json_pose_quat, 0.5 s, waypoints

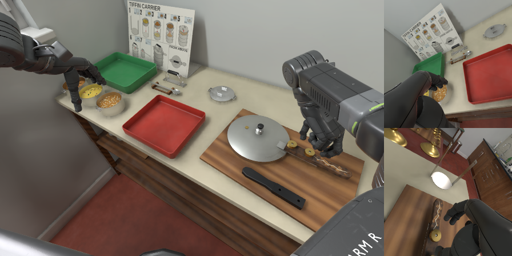R 511 -443 909, 0 0 -100, -66 -75 0, 50, tips 15 14 124, 24 79 126, 6 79 125, -10 40 66, -22 39 60. L 467 188 1050, 0 0 -100, -100 0 0, 96, tips 15 12 123, 21 -106 124, 4 -106 125, -13 -107 122, -28 -104 102. Base. Camera 118 -206 1368, 64 20 -75, 23 -97 -7
{"right": {"position": [0.511, -0.443, 0.909], "rotation": [0.001, 0.935, -0.354, 0.000], "gripper": 0.050, "thumb": [0.015, 0.014, 0.124], "index": [0.024, 0.079, 0.126], "middle": [0.006, 0.079, 0.125], "ring": [-0.010, 0.040, 0.066], "little": [-0.022, 0.039, 0.060]}, "left": {"position": [0.467, 0.188, 1.050], "rotation": [0.001, 0.707, -0.707, 0.001], "gripper": 0.096, "thumb": [0.015, 0.012, 0.123], "index": [0.021, -0.106, 0.124], "middle": [0.004, -0.106, 0.125], "ring": [-0.013, -0.107, 0.122], "little": [-0.028, -0.104, 0.102]}, "base": [0.000, 0.000, 0.000]}

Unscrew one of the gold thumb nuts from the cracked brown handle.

{"right": {"position": [0.512, -0.444, 0.893], "rotation": [0.000, 0.814, -0.580, 0.002], "gripper": 0.051, "thumb": [0.015, 0.013, 0.124], "index": [0.024, 0.080, 0.126], "middle": [0.006, 0.080, 0.125], "little": [-0.021, 0.039, 0.060]}, "left": {"position": [0.467, 0.193, 1.051], "rotation": [0.000, 0.707, -0.707, -0.002]}}
